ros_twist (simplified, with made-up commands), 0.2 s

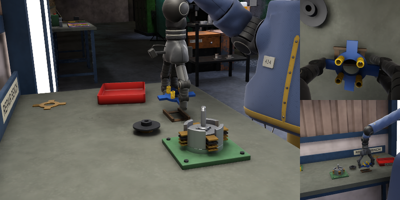R 612 16 61, 1 0 -100, -24 -97 0, 100, tips 0 -65 177, 15 57 178, -15 58 178. Base. Camera 1172 902 347, -45 -85 -27, -88 48 -4

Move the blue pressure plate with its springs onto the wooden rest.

twist: {linear: {x: 0.011, y: -0.004, z: -0.080}, angular: {x: 0.00, y: 0.00, z: -0.02}}
gripper: {position: 0.084}
thumb: {thumb_x: 0.000, thumb_y: 0.000, thumb_z: 0.000}
index: {index_x: 0.000, index_y: 0.000, index_z: 0.000}
middle: {middle_x: 0.000, middle_y: 0.000, middle_z: 0.000}
cmd_vel: {linear: {x: 0.000, y: 0.000}, angular: {z: 0.00}}
